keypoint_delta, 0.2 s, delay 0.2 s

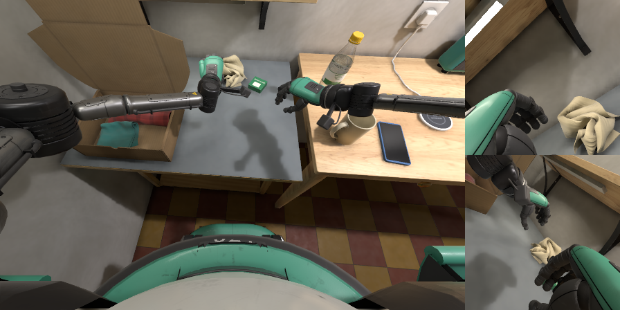R 166 440 407, -28 92 28, -65 -39 65, 20, tips 15 30 125, 21 64 126, 4 64 125, -13 65 121, -28 67 109. L -50 442 555, 0 79 62, 0 62 -79, 44, tips 15 -17 125, 21 -76 125, 4 -76 125, -13 -77 122, -27 -78 110. Base. Head 0 55. Camera 542, 0 89 45, 100 0 0

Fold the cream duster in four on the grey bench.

R500500500503501497497498503t500500500i500500500m500500500r500499500l501500500 L498524507501502497501497504t500500500i500500500m500500500r500500500l500501500 B500500500
